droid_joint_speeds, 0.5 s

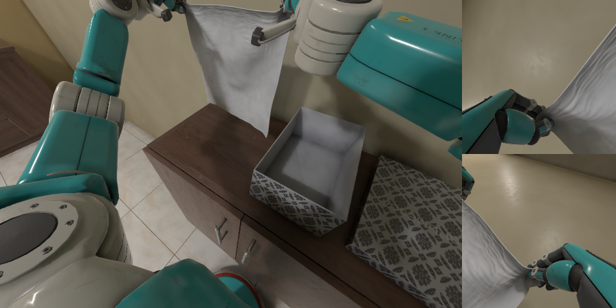R joints 112 -5 -86 67 7 -37 90, 464 183 345, 72 53 -45, 36 26 89, 0, tips 9 30 83, 15 34 83, 3 30 83, -8 28 80, -17 30 72. L joints 77 65 -20 61 80 -38 -20, 462 438 335, 84 5 -54, -54 -9 -84, 0, tips 12 -23 82, 15 -32 82, 3 -29 83, -8 -28 81, -18 -30 72. Torso joints 292. Head 36 49. Camera 115 49 378, 53 38 -75, 58 -81 0

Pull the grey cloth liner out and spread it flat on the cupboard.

[-0.31, -0.26, 0.15, -0.85, -0.61, 0.47, 0.20, 0.99, 0.000, 0.000, 0.000, 0.000, 0.000, 0.000, 0.000, 0.000, 0.000, 0.000, 0.000, 0.000, 0.000, 0.000, 0.000, 0.26, -0.55, -0.10, -0.66, -0.16, 0.48, -0.47, 1.00, 0.000, 0.000, 0.000, 0.000, 0.000, 0.000, 0.000, 0.000, 0.000, 0.000, 0.000, 0.000, 0.000, 0.000, 0.000, 0.000, 0.00, 0.00]
